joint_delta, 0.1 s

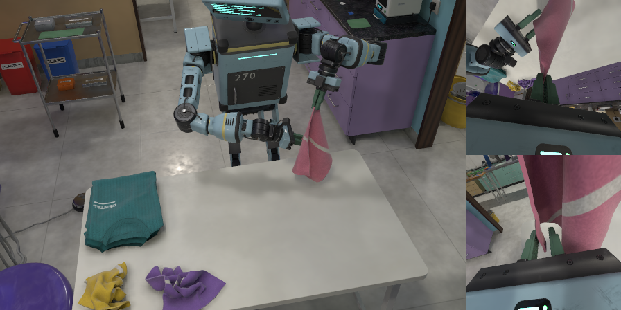R joints 85 21 -82 92 97 -26 -31, 491 129 993, 10 92 -38, 99 -11 0, 22. L joints 118 41 -73 99 95 -85 -167, 531 140 1195, 31 -34 -89, 74 67 0, 4. Torso joints 468. Base. Camera 1867 -353 2172, -75 10 -65, 16 99 -5

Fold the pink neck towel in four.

R500500500500500500500489 L500500500500500500499496 B500500500
